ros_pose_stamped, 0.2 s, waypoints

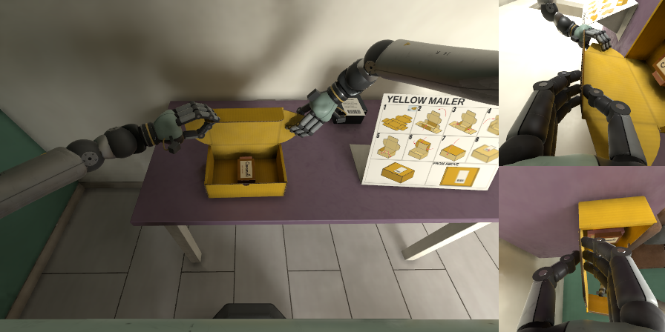R 673 -144 162, 0 63 -78, -100 -2 -1, 0, tips 0 -9 144, 23 7 146, 0 7 147, -23 8 146. L 610 106 251, 41 -91 -2, -7 -1 -100, 0, tips 0 8 144, 23 -9 148, 0 -7 147, -23 -5 146. Base. Head 0 52. Camera 130 0 658, 61 0 -79, 0 -100 0
right_pose: {position: {x: 0.6726, y: -0.1437, z: 0.1624}, orientation: {x: -0.674, y: 0.659, z: 0.235, w: 0.238}}
right_gripper: {position: 0.0000}
right_thumb: {thumb_x: 0.0000, thumb_y: -0.0085, thumb_z: 0.1441}
right_index: {index_x: 0.0230, index_y: 0.0069, index_z: 0.1458}
right_middle: {middle_x: 0.0000, middle_y: 0.0070, middle_z: 0.1467}
right_ring: {ring_x: -0.0230, ring_y: 0.0076, ring_z: 0.1462}
left_pose: {position: {x: 0.6100, y: 0.1056, z: 0.2511}, orientation: {x: -0.175, y: 0.693, z: -0.688, w: 0.123}}
left_gripper: {position: 0.0000}
left_thumb: {thumb_x: 0.0000, thumb_y: 0.0084, thumb_z: 0.1445}
left_index: {index_x: 0.0230, index_y: -0.0089, index_z: 0.1478}
left_middle: {middle_x: 0.0000, middle_y: -0.0073, middle_z: 0.1465}
left_ring: {ring_x: -0.0230, ring_y: -0.0054, ring_z: 0.1458}
base: {forward: 0.0000, left: 0.0000, turn_left: 0.000}
head: {pan: 0.000, tilt: 0.909}

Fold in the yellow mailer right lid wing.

right_pose: {position: {x: 0.6728, y: -0.1440, z: 0.1629}, orientation: {x: -0.674, y: 0.659, z: 0.234, w: 0.239}}
right_thumb: {thumb_x: 0.0000, thumb_y: 0.0039, thumb_z: 0.1375}
right_index: {index_x: 0.0230, index_y: 0.0009, index_z: 0.1432}
right_middle: {middle_x: 0.0000, middle_y: -0.0022, middle_z: 0.1429}
right_ring: {ring_x: -0.0230, ring_y: -0.0003, ring_z: 0.1426}
left_pose: {position: {x: 0.6113, y: 0.1070, z: 0.2397}, orientation: {x: -0.121, y: 0.683, z: -0.697, w: 0.183}}
left_thumb: {thumb_x: 0.0000, thumb_y: -0.0061, thumb_z: 0.1369}
left_index: {index_x: 0.0230, index_y: 0.0064, index_z: 0.1411}
left_middle: {middle_x: 0.0000, middle_y: 0.0005, middle_z: 0.1433}
left_ring: {ring_x: -0.0230, ring_y: -0.0014, ring_z: 0.1443}
